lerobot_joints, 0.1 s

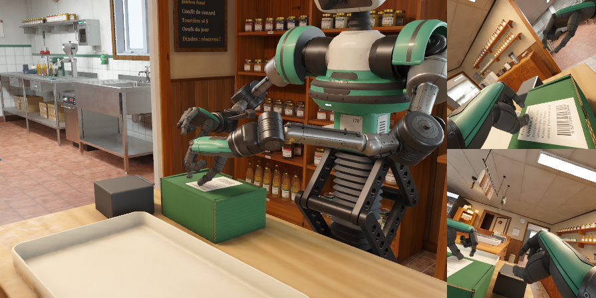R joints -7 59 -20 128 126 30 -60, 493 -197 171, 78 36 -51, 58 -14 80, 12, tips 15 28 125, 16 66 125, 6 43 74, -10 40 66, -21 39 60. L joints 52 20 -45 71 88 -48 -49, 599 -24 115, 19 -42 -89, -36 81 -46, 5, tips 16 -33 124, 16 -63 125, 6 -43 75, -9 -40 66, -21 -39 60. Torso joints 333. Base. Camera 1178 752 403, -63 -74 -22, -76 65 0
{"right_j1.pos": -7.0, "right_j2.pos": 58.5, "right_j3.pos": -19.6, "right_j4.pos": 127.7, "right_j5.pos": 125.8, "right_j6.pos": 30.2, "right_j7.pos": -60.4, "right_grip.pos": 12, "right_thumb_x.pos": 14.9, "right_thumb_y.pos": 27.8, "right_thumb_z.pos": 124.8, "right_index_x.pos": 15.6, "right_index_y.pos": 66.0, "right_index_z.pos": 125.5, "right_middle_x.pos": 5.8, "right_middle_y.pos": 43.3, "right_middle_z.pos": 74.4, "right_ring_x.pos": -9.6, "right_ring_y.pos": 40.1, "right_ring_z.pos": 65.8, "right_little_x.pos": -21.3, "right_little_y.pos": 39.1, "right_little_z.pos": 59.9, "left_j1.pos": 51.9, "left_j2.pos": 20.1, "left_j3.pos": -44.9, "left_j4.pos": 71.0, "left_j5.pos": 88.1, "left_j6.pos": -48.5, "left_j7.pos": -48.8, "left_grip.pos": 6, "left_thumb_x.pos": 15.5, "left_thumb_y.pos": -32.8, "left_thumb_z.pos": 123.7, "left_index_x.pos": 15.5, "left_index_y.pos": -63.0, "left_index_z.pos": 125.5, "left_middle_x.pos": 6.3, "left_middle_y.pos": -43.3, "left_middle_z.pos": 74.8, "left_ring_x.pos": -9.5, "left_ring_y.pos": -40.0, "left_ring_z.pos": 66.1, "left_little_x.pos": -20.8, "left_little_y.pos": -38.8, "left_little_z.pos": 59.6, "t1.pos": 333.3, "forward.pos": 0.0, "left.pos": 0.0, "turn_left.pos": 0.0}

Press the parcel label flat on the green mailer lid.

{"right_j1.pos": -7.2, "right_j2.pos": 58.6, "right_j3.pos": -19.6, "right_j4.pos": 127.9, "right_j5.pos": 125.8, "right_j6.pos": 30.4, "right_j7.pos": -60.5, "right_grip.pos": 13, "right_thumb_x.pos": 15.0, "right_thumb_y.pos": 27.7, "right_thumb_z.pos": 124.8, "right_index_x.pos": 15.4, "right_index_y.pos": 66.3, "right_index_z.pos": 125.5, "right_middle_x.pos": 6.2, "right_middle_y.pos": 43.2, "right_middle_z.pos": 73.9, "right_ring_x.pos": -9.6, "right_ring_y.pos": 40.2, "right_ring_z.pos": 65.8, "right_little_x.pos": -21.2, "right_little_y.pos": 39.1, "right_little_z.pos": 59.5, "left_j1.pos": 52.9, "left_j2.pos": 24.0, "left_j3.pos": -45.3, "left_j4.pos": 77.3, "left_j5.pos": 86.9, "left_j6.pos": -48.8, "left_j7.pos": -42.3, "left_grip.pos": 29, "left_thumb_x.pos": 12.5, "left_thumb_y.pos": -12.8, "left_thumb_z.pos": 124.7, "left_index_x.pos": 14.5, "left_index_y.pos": -69.1, "left_index_z.pos": 125.5, "left_middle_x.pos": 6.2, "left_middle_y.pos": -43.3, "left_middle_z.pos": 75.0, "left_ring_x.pos": -9.5, "left_ring_y.pos": -40.0, "left_ring_z.pos": 66.1, "left_little_x.pos": -21.3, "left_little_y.pos": -38.7, "left_little_z.pos": 59.5, "t1.pos": 333.5, "forward.pos": 0.0, "left.pos": 0.0, "turn_left.pos": 0.0}
